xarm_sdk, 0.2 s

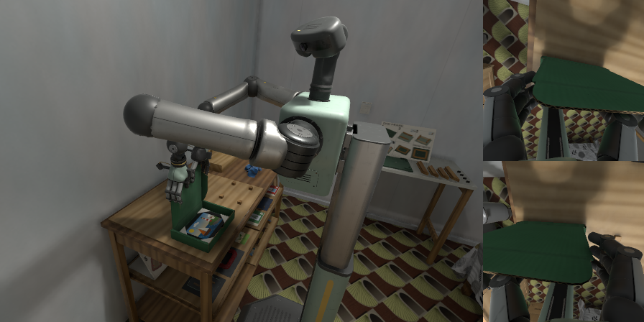R 543 -57 235, 4 14 -99, 11 -98 -13, 82, tips 0 -50 145, 23 47 147, 0 50 147, -23 47 146. L 527 91 233, 7 -12 -99, 13 -98 13, 77, tips 0 49 145, 23 -49 147, 0 -46 147, -23 -47 147. Base. Camera -17 778 798, 34 -84 -43, -91 -40 6
right.set_servo_cartesian([543.3, -57.0, 235.1, -172.3, -3.4, 6.1])
right.set_gripper_position(553)
right.move_thumb(0.0, -49.8, 144.9)
right.move_index(23.0, 46.6, 146.5)
right.move_middle(0.0, 50.0, 146.5)
right.move_ring(-23.0, 47.0, 146.5)
left.set_servo_cartesian([526.6, 91.0, 233.3, 172.6, -3.3, 7.8])
left.set_gripper_position(521)
left.move_thumb(0.0, 48.7, 144.7)
left.move_index(23.0, -49.5, 146.6)
left.move_middle(0.0, -46.3, 146.6)
left.move_ring(-23.0, -46.6, 146.7)
base.move(0.0, 0.0, 0.0)

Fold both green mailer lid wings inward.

right.set_servo_cartesian([544.1, -57.8, 235.7, -171.8, -3.4, 6.0])
right.set_gripper_position(452)
right.move_thumb(0.0, -50.4, 145.5)
right.move_index(23.0, 46.3, 146.5)
right.move_middle(0.0, 36.0, 146.3)
right.move_ring(-23.0, 36.2, 146.2)
left.set_servo_cartesian([526.1, 92.6, 233.4, 172.3, -3.2, 7.1])
left.set_gripper_position(409)
left.move_thumb(0.0, 48.7, 144.6)
left.move_index(23.0, -35.7, 146.5)
left.move_middle(0.0, -38.2, 146.6)
left.move_ring(-23.0, -46.9, 146.7)
base.move(-0.1, 0.2, 0.0)
